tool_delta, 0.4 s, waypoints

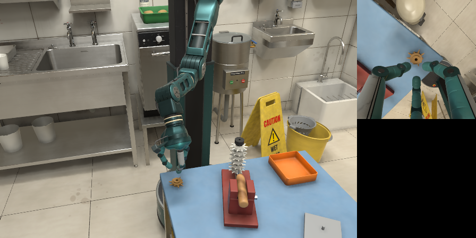R -21 647 799, 0 100 0, -34 0 94, 28, tips 0 -22 153, 19 11 153, -19 11 152. Base. Camera 1591, -1 50 86, 100 2 0

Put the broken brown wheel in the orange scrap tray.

R500499556501499499501t500501499i500500500m500500500 B500500500
